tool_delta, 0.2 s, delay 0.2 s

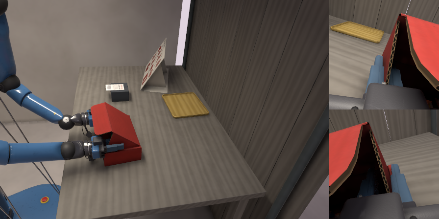R -137 733 798, 96 -2 26, 26 8 -96, 24. L -212 733 1017, 92 -1 39, 39 -8 -92, 7. Base. Camera 843, 4 56 83, 100 -8 0

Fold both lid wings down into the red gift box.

R504502461500500500499 L500500500500500500493 B500500500
